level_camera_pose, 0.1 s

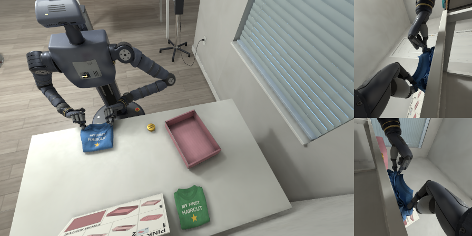R -500 852 449, 48 27 -84, 68 -71 16, 0, tips 7 51 121, 19 37 120, 6 46 63, -10 42 56, -22 42 51. L -359 851 482, 9 22 -97, 74 64 21, 0, tips 15 -39 125, 16 -53 126, 7 -45 62, -10 -43 56, -22 -41 51. Base. Camera 1677, 4 85 53, 100 -5 0
R375713362548527416568429516000t500500500i500500500m500500500r500500500l500500500 L410713371509522403574564521000t500500500i500500500m500500500r500500500l500500500 B500500500

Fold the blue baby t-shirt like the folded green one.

R375714362548527416568429516000t509512496i501494497m500499501r500500501 L410714371t503478491i504520491
